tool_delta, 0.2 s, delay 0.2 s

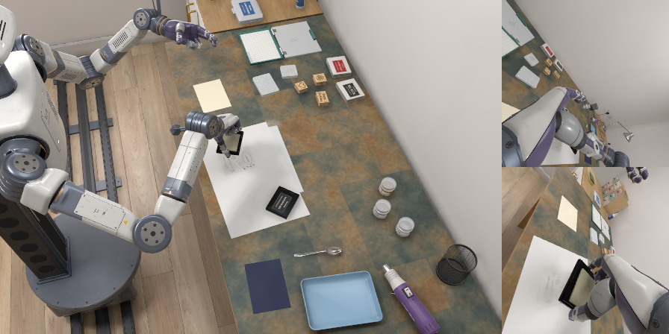R -70 1207 969, 34 94 -6, 16 0 99, 61, tips 15 -3 124, 16 100 125, 6 45 62, -11 42 56, -22 42 51. L -175 1024 1224, 40 -17 -90, -89 -28 -35, 96, tips 15 12 123, 23 -106 124, 6 -106 125, -10 -40 66, -21 -39 60. Base. Camera 1321, 0 81 58, 100 1 0

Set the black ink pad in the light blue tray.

R500500500500500500485t500521501i500480503m500499501r500500500l500500500 L500500501t500500500i500500500m500500500r500500500l501500500 B500444500
